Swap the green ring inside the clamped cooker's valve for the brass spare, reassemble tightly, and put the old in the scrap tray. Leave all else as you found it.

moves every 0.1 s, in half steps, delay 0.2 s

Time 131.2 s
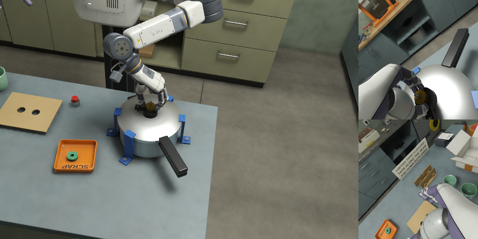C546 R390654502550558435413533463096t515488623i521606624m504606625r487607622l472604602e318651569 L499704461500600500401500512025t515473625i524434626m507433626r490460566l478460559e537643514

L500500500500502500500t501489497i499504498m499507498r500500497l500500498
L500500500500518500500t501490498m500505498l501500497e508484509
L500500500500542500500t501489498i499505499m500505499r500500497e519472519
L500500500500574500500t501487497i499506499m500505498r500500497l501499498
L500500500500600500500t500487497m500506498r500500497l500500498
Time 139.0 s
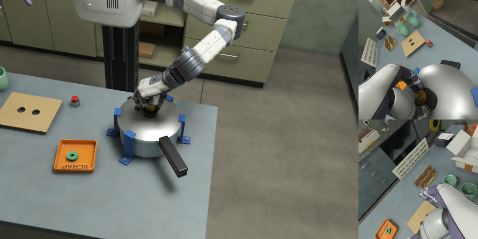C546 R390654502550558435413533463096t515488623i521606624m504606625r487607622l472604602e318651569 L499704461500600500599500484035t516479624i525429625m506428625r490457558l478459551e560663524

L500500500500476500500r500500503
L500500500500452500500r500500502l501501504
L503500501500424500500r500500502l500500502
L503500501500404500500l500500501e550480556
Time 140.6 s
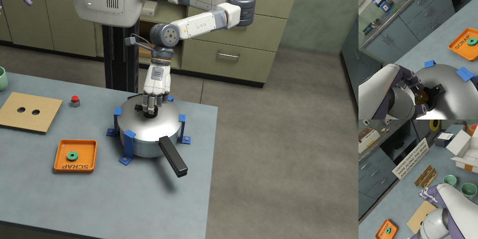C546 R390654502550558435413533463096t515488623i521606624m504606625r487607622l472604602e318651569 L499704461500600500513500599025t515474625i524434625m506434626r490460566l479461559e570655535

L498500501502566499500t504463486i498515495m499516493r500500497
L500500500501582502500t504461483i497518493m499519491r500500497l501500497
L499500498499584503500r500500497
L499500498498586501500t504463483r500500497l501499498
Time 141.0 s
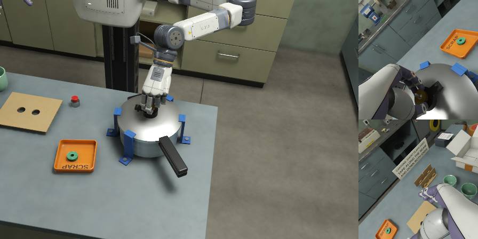C546 R390654502550558435413533463096t515488623i521606624m504606625r487607622l472604602e318651569 L499704461501600501542499591021t515471624i524435625m505435625r490460564l478461558e572657538

L499500498498586501500r500500497l500500498e486508480
L499500498500586500500r500500497l500500498
L497498499500582500500
L497498499498552501500t500463482r500499497l500499498
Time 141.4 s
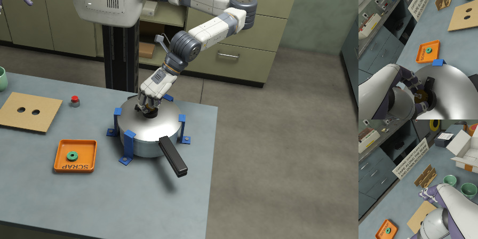C546 R390654502550558435413533463096t515488623i521606624m504606625r487607622l472604602e318651569 L499704461500600500586500551020t518471624i523435625m505436625r490460560l479460555e570659534

L497498502498522501500
Lt496463483m501515493l500499498
hold
Lt496463483i498519493r499499499l500499499
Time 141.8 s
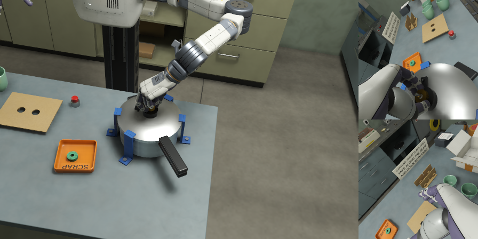C546 R390654501550558435413533463096t515488623i521606624m504606625r487607622l472604602e318651569 L499704461499600499597501522020t520470624i523434625m505437625r490459557l479459552e567661531

Lt497480493i499510497m500509496r500499500
Lt501500500i499500500m499501500r500500501l500500501
Lt501502500i500498500m499498500r500501501
Lt501503500i500496500m499496500
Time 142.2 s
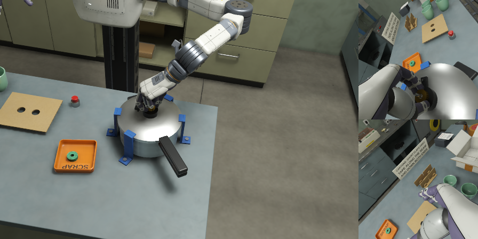C546 R390654501550558435413533463096t515488623i521606624m504606625r487607622l472604602e318651569 L499704461499600499597501522021t519471624i523434625m506436625r490459557l478458551e567661531

Lt499507499i500492500m500492499r500500502l500500501
Lt496506499i501495500m501493500r500500502l500500503
Lt496504500i501498500r500499504l501502505
Lt497500500r500500504
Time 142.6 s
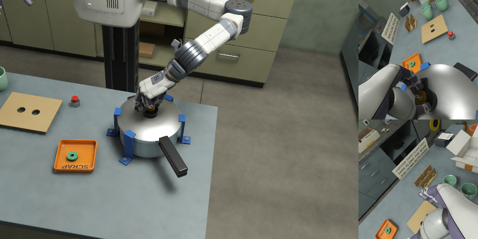C546 R390654502550558435413533463096t515488623i521606624m504606625r487607622l472604602e318651569 L499704461499600500598501522033t520478624i523428625m505430625r490459559l478459553e567661531

L502502499502492499500t498499500r500500504l500500502
L502502499502474499500t499499500l500500502
L500500500500452500500r500500502
L501500502500432500500r500500502
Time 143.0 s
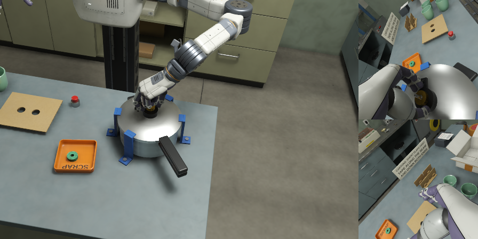C546 R390654502550558435413533463096t515488623i521606624m504606625r487607622l472604602e318651569 L499704461500600500597500526037t516479624i524428625m506428625r490459564l478460557e568661532

L501498502500420500500l500500501e524482532
L498500501500416500500
L497498499498422501500t500496500i500504500m501505500
L500500500498438501500
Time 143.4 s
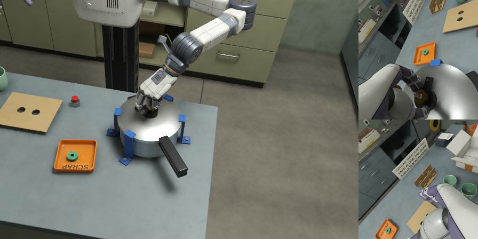C546 R390654502550558435413533463096t515488623i521606624m504606625r487607622l472604602e318650569 L499704461500600500573500569036t515479624i524428625m506428625r490459566l478461559e572658538

L502498499500460500500t500496500i500504500m500505500
Lt499496500i500504500m500505500
Li500504500m500505500
L500502500500500500500t500501500i500504500m500502500
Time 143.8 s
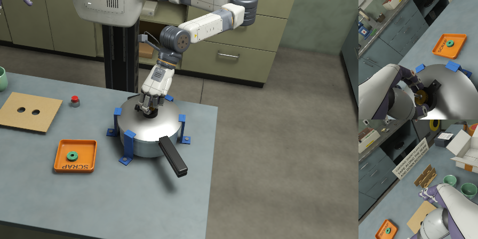C546 R390654502550558435413533463096t515488623i521606624m504606625r487607622l472604602e318651569 L499704461500600500542500591028t516475624i524432625m506433625r490459566l478461559e572656538

L498502501500518500500t500494499i500502500m500503499e502498503
L498502501500552500500t502478493i499509497m499510495r500500498l501500498
L500500500500578500500t504465486i498515494m499516492r500500497
L500500500500588500500t503464484i497517494m499518492l501500497
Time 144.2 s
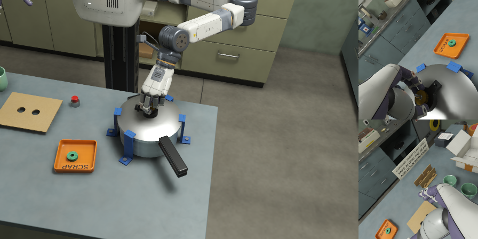C546 R390654502550558435413533463096t515488623i521606624m504606625r487607622l472604602e318651569 L499704461500600500549500587024t515473624i524435625m506435625r490459566l478461559e572657538

L497498499498570501500i497518493m500518492r500500497
L497498502498536501500t498466485r500500497l500500498
L497498502500512500500t495465484i498519493m501515493l500500498
Lt494465484r500500497l500499498
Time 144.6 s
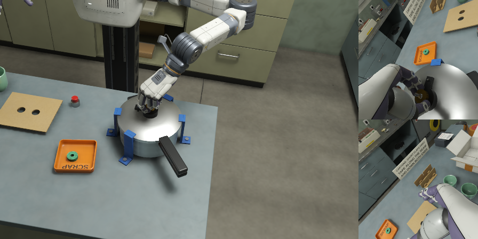C546 R390654501550558435413533463096t515488623i521606624m504606625r487607622l472604602e318651569 L499704461500600500586500551019t523471624i523435625m505438624r490459562l479461556e571660536

hold
Lt496473490i498514496m500511496l500500499
Lt497490498i499505499m500504499r500500501l500501500
Lt500501500i500499500m500499500l500501501
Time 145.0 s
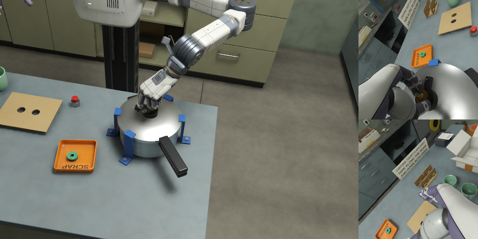C546 R390654501550558435413533463096t515488623i521606624m504606625r487607622l472604602e318651569 L499704460500600500587500550020t523471624i523435625m506438625r490459559l479460554e571660535

Lt500503500i500497500m500497500
Lt500504500i500495500m500495500
Lt496507500i500493500m500491500r500500502l500500502
Lt494506500i500496500r500501503l501501502
Lt494503500m500496500l501501502
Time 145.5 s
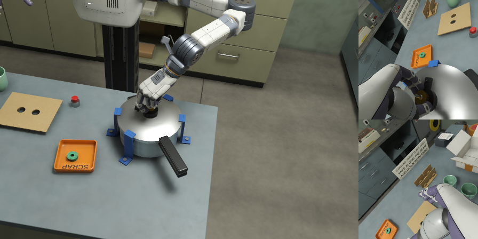C546 R390654502550558435413533463096t515488623i521606624m504606625r487607622l472604602e318651569 L499704461500600500587500549029t523475624i523430625m506433625r490459560l478461555e570660535

L500496500t496505500i500495500m500494500r500500502l500500502
L501476502t498505500i500494500r500500502l500500502
L499454503500498500500e498482501
L493444504500490504500m500498500r500500502l500500501e501478506
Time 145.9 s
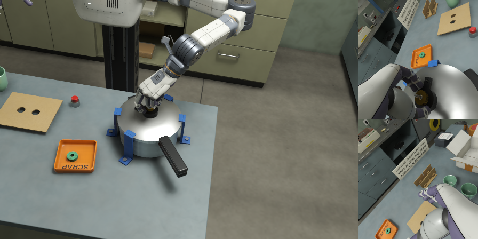C546 R390654502550558435413533463096t515488623i521606624m504606625r487607622l472604602e318651569 L499703461500600500587500549042t516482624i523425625m506425625r491460563l479461558e570659535

L483450510502482508500l500499501e502478508
L468468521504474511500
L455486530504468514500
L446500535504464514500
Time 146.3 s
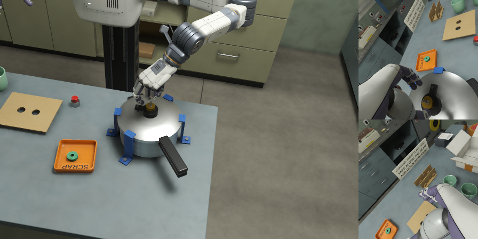C546 R390654502550558435413533463096t515488623i521606624m504606625r487607622l472604602e318651569 L496693463496600501582503557048t516485624i523422625m506422625r491460566l479461559e571655537

L444510536504464514500
L444514536505464516500
L446518535505464516500
L446520535505464516500
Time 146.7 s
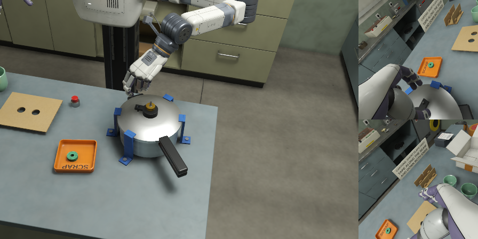C546 R390654502550558435413533463096t515488623i521606624m504606625r487607622l472604602e318651569 L485694470486599501565508575048t516485624i523422625m506422625r491460566l479461559e572655538

L446522535503464517500
L448524534505462516500e484494481
L448526534504462514500
L448526534504464514500
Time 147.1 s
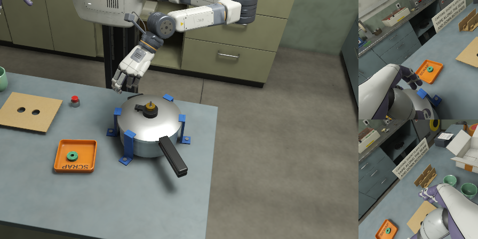C546 R390654502550558435413533463096t515488623i521606624m504606625r487607622l472604602e318651569 L474698477475597499543512590048t516485624i523422625m506422625r491460566l479461559e570654536

L448528534505464516500
L450530533505464516500
L450530533505464516500
L450530533505464516500e438510446
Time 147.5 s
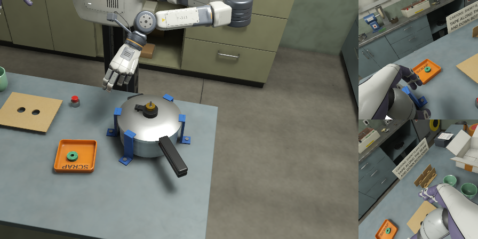C546 R390654502550558435413533463096t515488623i521606624m504606625r487607622l472604602e318651569 L463703484466594494517513598048t516485624i523422625m506422625r491460566l479461559e564656528

L450532533505462516500
L450534533504462514500
L450538533504464514500
L451540532505464516500
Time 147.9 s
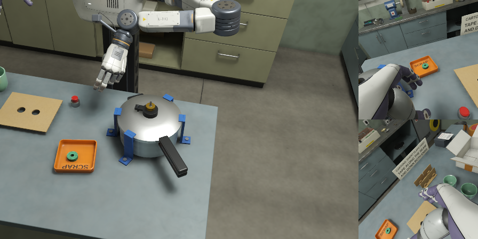C546 R390654502550558435413533463096t515488623i521606624m504606625r487607622l472604602e318651569 L452710490458590486489510599048t516485624i523422625m506422625r491460566l479461559e550659517

L453542531505464516500
L458544527504464514500e407544462
L463546524504466514500e412544474
L475544517502474511500
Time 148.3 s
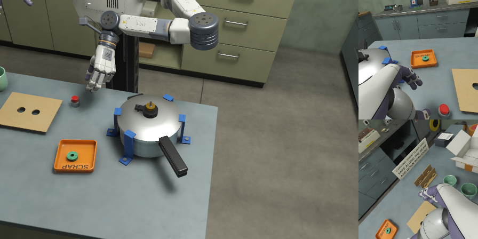C546 R390654502550558435413533463096t515488623i521606624m504606625r487607622l472604602e318651569 L442717497453586478464505593048t516485624i523422625m506422625r491460566l479461559e531668508

L487538510502482508500
L498524504
L500508500
L500500500500500500500
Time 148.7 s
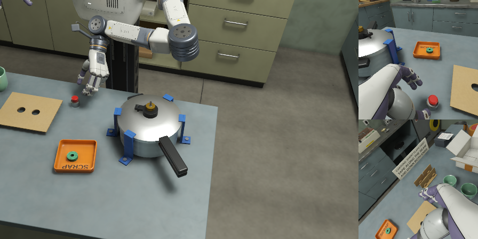C546 R390654502550558435413533463096t515488623i521606624m504606625r487607622l472604602e318651569 L437726500452583471448500586048t515485624i523422625m506422625r491460566l479461559e522675506

hold
hold
L491516493
L482534485
L476542484
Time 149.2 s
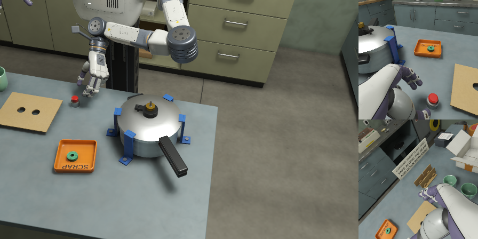C546 R390654502550558435413533463096t515488623i521606624m504606625r487607622l472604602e318651569 L437727499452583471448500585048t516485624i523422625m506422625r491460566l479461559e522676506

L476540484e476516498
L478538487
L481532488
L489520493
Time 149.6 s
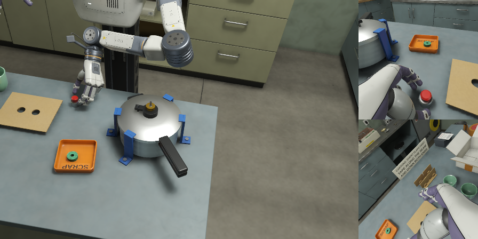C546 R390654502550558435413533463096t515488623i521606624m504606625r487607622l472604602e318651569 L432736496452583471448500585048t516485624i523422625m506422625r491460566l479461559e517680505

hold
hold
Lt499495500i500505500m500504501
hold
Lt500495500
